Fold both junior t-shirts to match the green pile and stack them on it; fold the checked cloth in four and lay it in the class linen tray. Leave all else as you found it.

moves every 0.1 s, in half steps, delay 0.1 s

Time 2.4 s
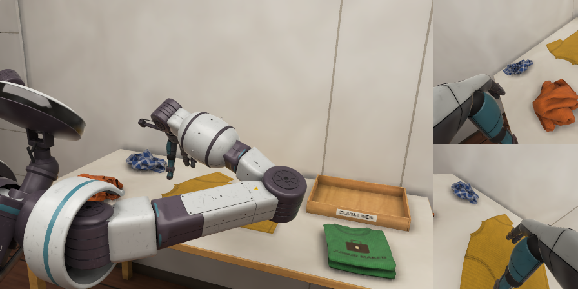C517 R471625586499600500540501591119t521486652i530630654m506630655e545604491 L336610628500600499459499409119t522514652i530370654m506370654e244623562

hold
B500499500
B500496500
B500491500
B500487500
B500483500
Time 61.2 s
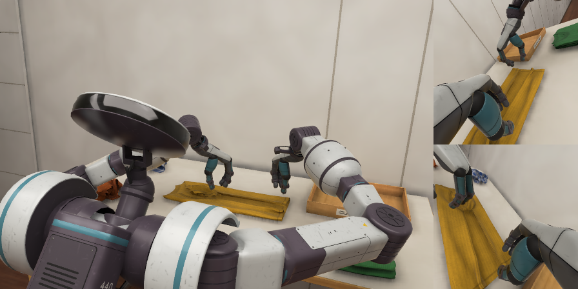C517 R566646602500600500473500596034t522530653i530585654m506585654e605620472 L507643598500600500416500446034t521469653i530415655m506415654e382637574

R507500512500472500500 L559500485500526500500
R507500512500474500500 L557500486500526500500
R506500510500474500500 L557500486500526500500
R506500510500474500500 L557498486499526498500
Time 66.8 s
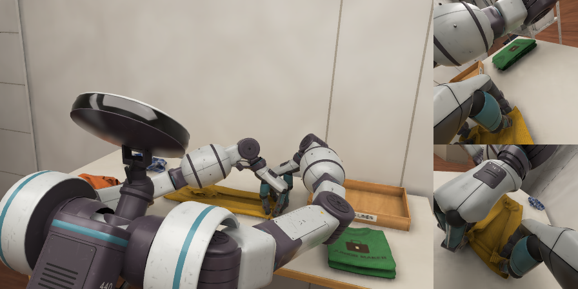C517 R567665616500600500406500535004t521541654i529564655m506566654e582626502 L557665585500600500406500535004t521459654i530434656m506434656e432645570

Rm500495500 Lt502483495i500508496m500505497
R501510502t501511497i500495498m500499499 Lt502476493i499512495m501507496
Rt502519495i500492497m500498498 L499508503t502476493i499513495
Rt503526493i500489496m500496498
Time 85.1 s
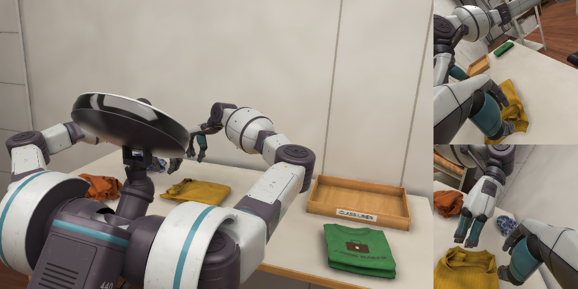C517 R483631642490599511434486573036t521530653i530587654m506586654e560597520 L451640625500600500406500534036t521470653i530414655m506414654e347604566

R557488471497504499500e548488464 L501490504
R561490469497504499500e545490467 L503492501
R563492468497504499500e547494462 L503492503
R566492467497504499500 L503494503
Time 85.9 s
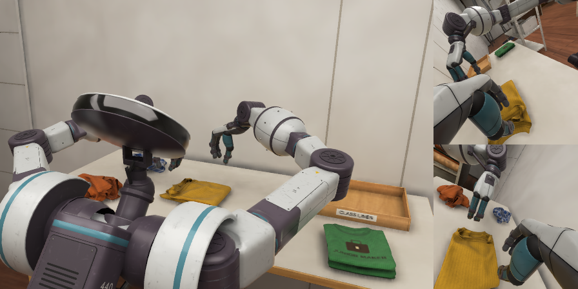C517 R511627628493599510438488578036t521530653i530587654m506586654e581595503 L452636627500600500406500534036t521470653i530414655m506414654e349603566

R577496460497504499500e543496452 L503496503
R576498463496504500500 L503500503
R567498469 L503500503
R550502475497502499500 L503500503
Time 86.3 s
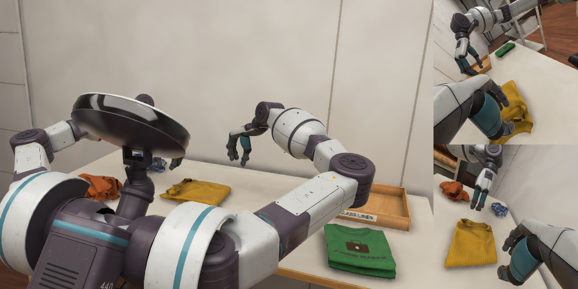C517 R528626620494599509441489580036t521530653i530587654m506586654e591594493 L453636627500600500406500534036t521470653i530414655m506414654e350602567

R535500484
R517498493
R506500498
hold
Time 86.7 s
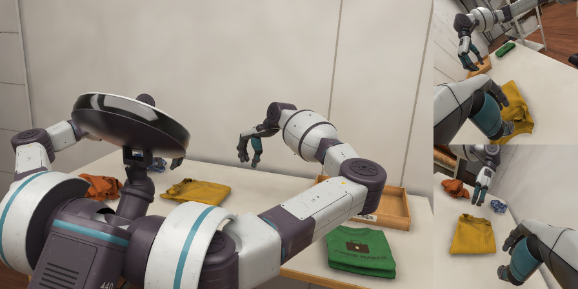C517 R536626616494600508442490581036t521530653i530587654m506586654e595596488 L454636628500600500406500534036t521470653i530414655m506414654e351602567

hold
L504500500498496501500t500502500i500498500m500498500
L511500500498490501500t500505500i500495500m500495500e497494497
Re499492498 L517502500500484500500t500509500i500491500m500492500e495490498
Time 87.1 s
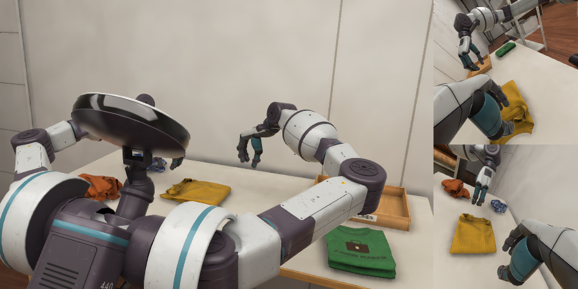C517 R536626616494600508442490581036t521530653i530587654m506586654e595596488 L454636628499600500406500533036t521470653i530414655m506413654e351602567

L521502498500480500500t500511500i500489500m500490500
L525500498502476499500t500511500i500489500m500489500
L528502500502474499500t500509500i500491500m500491500
L528504500499472498500
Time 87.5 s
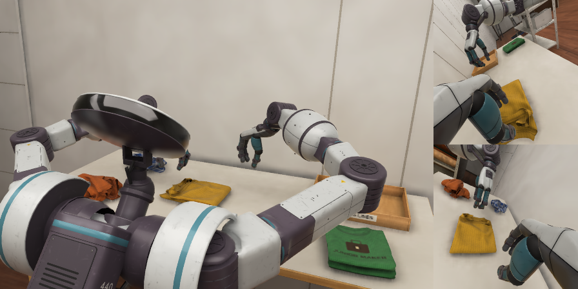C517 R536626616495600508442491581036t521530653i530587654m506586654e595595488 L458636628499600500402499519059t521481653i530402655m506402654e350601567

L530506499499472498500
L529506497502472499500
L529506497502472499500e494490496
L529508497501472497500e497486497
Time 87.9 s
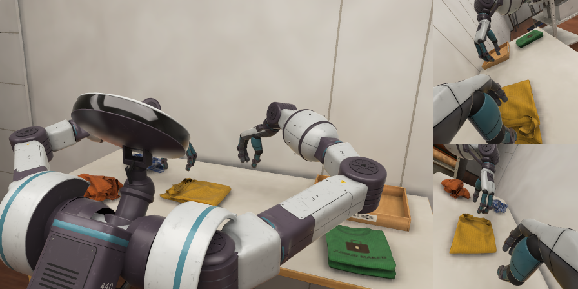C517 R536626616494600508442491581036t521530653i530587654m506586654e595595488 L465637628499600499400499498069t521487653i530397655m506397654e350600567

L527510498501472497500
L527510498502472499500
L527512498500472500500
L529512497500472500500
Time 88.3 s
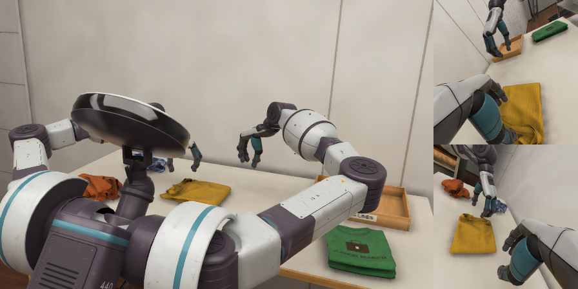C517 R536626616495600508442491581036t521530653i530587654m506586654e595595488 L471639627500600499403500476069t521487653i530397655m506397654e350598566

L527514498502472499500
L527512498502472499500
L527514498502474499500e510486503
L527516498502474499500
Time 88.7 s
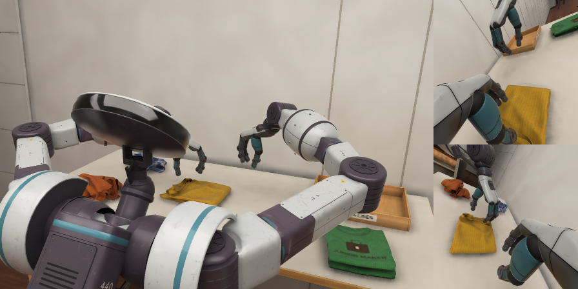C517 R536626616494600508442491581036t521530653i530587654m506586654e595595488 L477642627500600499410499456069t521487653i530397655m506397654e352596567

L529516497500472500500
L529522497500468500500
L531532496502466499500
L531540496502468499500e528496510
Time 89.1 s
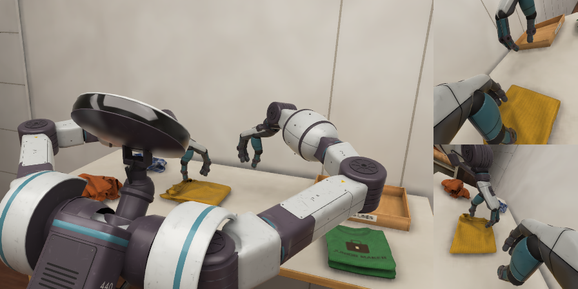C517 R536626616495600508442491581036t521530653i530587654m506586654e595595488 L483646626500600499422499437069t521487653i530397655m506397654e356594569

L526544496502472499500
L514542498500482500500
L501540502500492500500
L490530506
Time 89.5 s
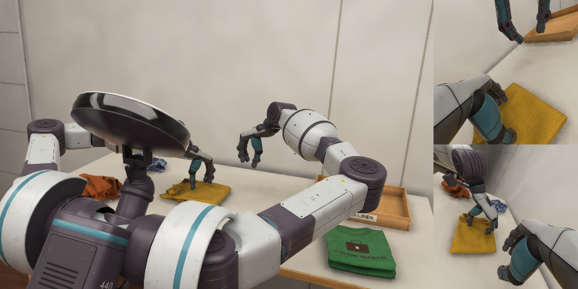C517 R536626616494600508442491581036t521530653i530587654m506586654e595594488 L488655626500600499436500423069t521487653i530397655m506397654e361595571

L485520506
L489508504
hold
R502500499
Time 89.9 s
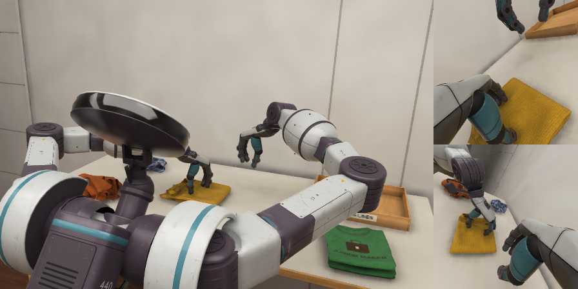C517 R536626616495600508442491581036t521530653i530587654m506586654e595594488 L486660627501600499437500422069t521487653i530397655m506397654e360597571

hold
hold
L496500501
L491502504
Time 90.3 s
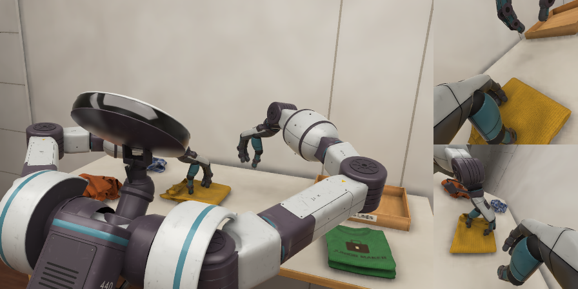C517 R536626616494600508442491581036t521530653i530587654m506586654e595594488 L486660627500600499437500422069t521487653i530397655m506397654e360597571

L483502507
L478502509e487494494
L474504510501500502500
L471502514
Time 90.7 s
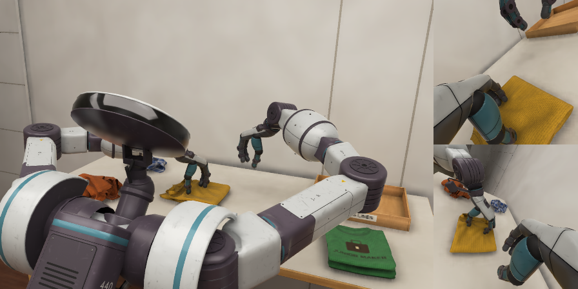C517 R536626616494600508442490581036t521530653i530587654m506586654e595595488 L483660628500600499437500422069t521487653i530397655m506397654e357597570

L470502512
L470504512
L468504513
L468502513
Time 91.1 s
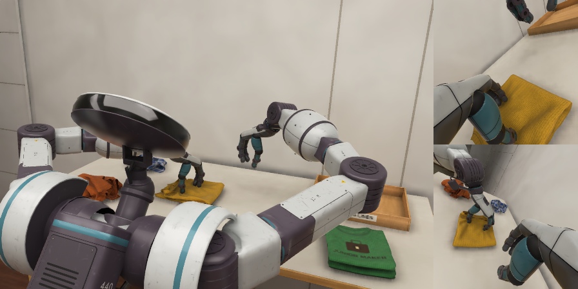C517 R536626616494600508442490581036t521530653i530587654m506586654e595595488 L477661631500600500437500422069t521487653i530397655m506397654e353598568

L470502512
L470502512
L468502513e481498490
L468502513e481498490
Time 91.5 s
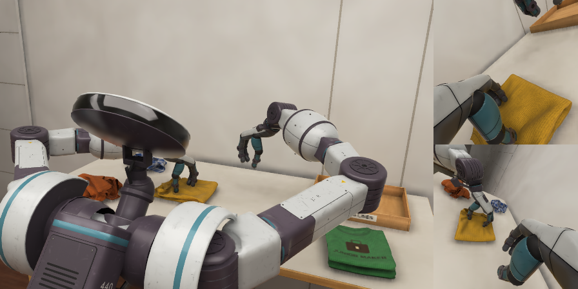C517 R536626616494600508442490581036t521530653i530587654m506586654e595595488 L470661633500600500437500422069t521487653i530397655m506397654e348599566

L468502513e481502490
L467502513e481504490
L465500514m500499501e478502487
L465502514e478502487
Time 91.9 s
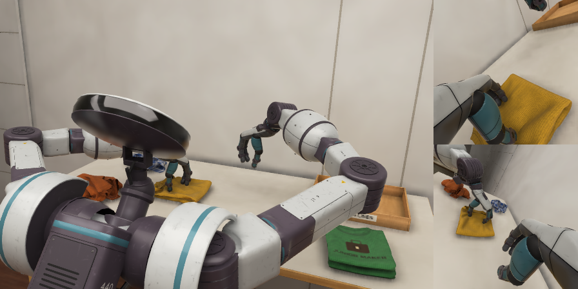C517 R536626616494600508442490581036t521530653i530587654m506586654e595595488 L463661636500600500437500423069t521487653i530397655m506397654e344599564

L468500513
L472502511
L478498511
L483496507m499500499
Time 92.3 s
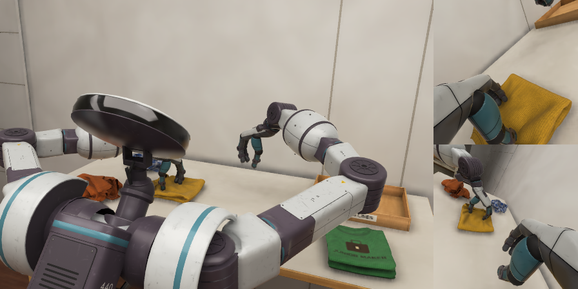C517 R536626616494600508442490581036t521530653i530587654m506586654e595595488 L456661639500600500437500422070t521487653i530397655m506396655e340600561

L487488505500504500500
L490478506500506500500
L490470506500508500500
L491464504500510500500m501500500
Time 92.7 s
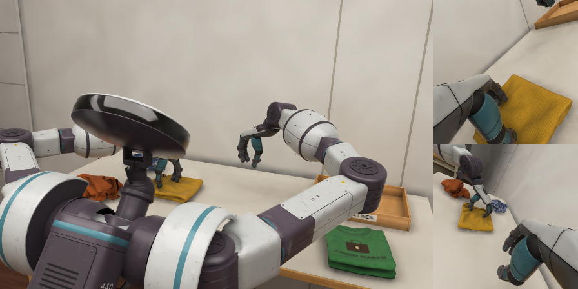C517 R536626616494600508442491581036t521530653i530587654m506586654e595595488 L453659640500600500435500424070t521487653i530397655m505396654e338600560

L494464502500510500500
L496466501500508500500e499488498
L498474501500508500500e502484499
L500480500e499490498
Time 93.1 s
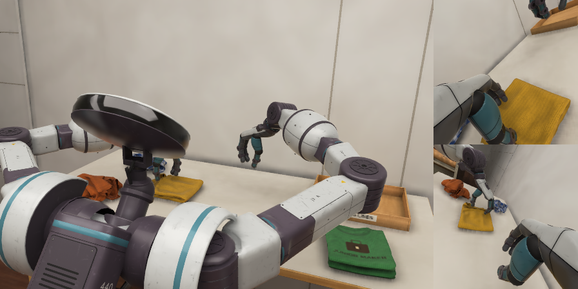C517 R536626616494600508442491581036t521530653i530587654m506586654e595595488 L451651641500600500430500429070t521487653i530397655m506396654e337598559

L500492500500502500500
L500498500
hold
hold
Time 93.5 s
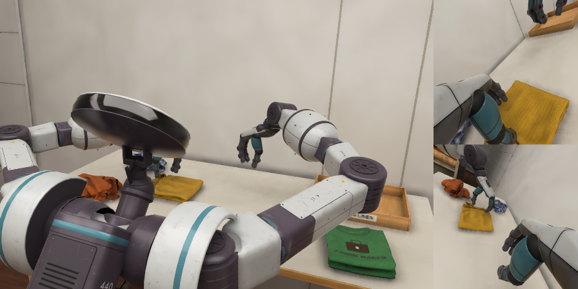C517 R536626616494600508442491581036t521530653i530587654m506586654e595595488 L451649641500600500428500431070t521487653i530397655m506396654e337597559

R486500503t500501500i500499500m500498500
R471500509500498500500t500505500i500495500m500495500
R455504516500494500500t500508500i500492500m500492500
R443506519503494501500t500511500i500490500m500490500
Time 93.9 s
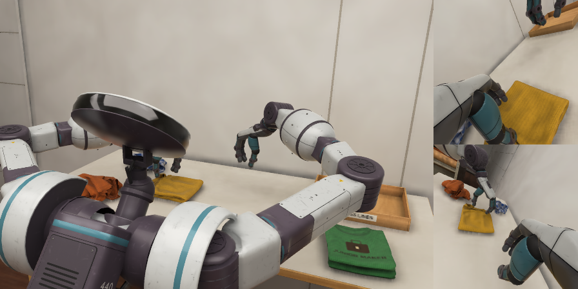C517 R532626617494600508441490580031t521532653i530584654m506583654e594595489 L451648641500600500428500430070t521487653i530397655m506396654e337597559

R435510520503494501500t500505500i500495500m500495500
R435512520503492501500t500503500i500495500m500496500e472500533
R435516520503492503500t500498500i500499500m500499500 L502500499
R439518520503494503500t500503499i500497499m500498499
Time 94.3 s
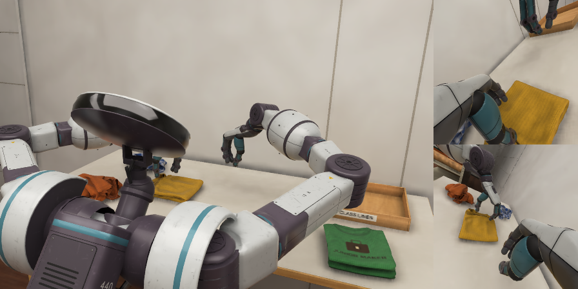C517 R518628621493599509436489576016t521539653i530576655m506576655e588596496 L451648641500600500428500430070t521487653i530397655m506396654e337597559

R443524519503494503500t500500501i500499500m500499500 L502504499
R443524519503494503500t500499500e476514527
R444526516503494503500t500505498i500496499m500498499e477512524
R446528515503492503500t500502500i501500500m499500500e479516522 L500500500
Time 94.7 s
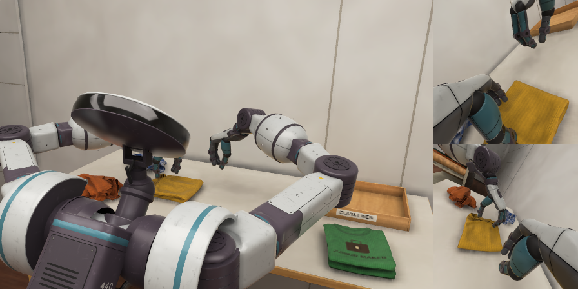C517 R505633625490599510433486573014t521539653i529574655m506574654e582599503 L452649640500600500428500431070t521487653i530397655m506396654e338597559

R450528516503492503500t500504500i500498500m500499500 L502500499
R452532515503494503500t501507499i500496499m500498500
R454532514505494502500t501512496i500492497m501496498 L503502501
R455532512504494505500t500498501i500502501m500501501 L502502499
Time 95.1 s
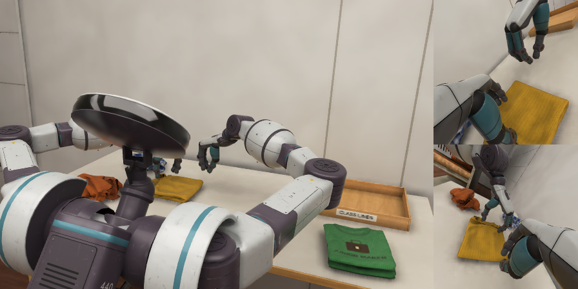C517 R494640629488599512430483569005t522546652i530570654m506572654e577603508 L452649640500600500428500431070t521487653i530397655m506396654e338597559

R457534511504494505500m500503501 L502504499
R460536512503494503500i500506502 L504504499
R463542510503494503500e482526514 L504506499
R467546509504494505500e487528510 L504510499
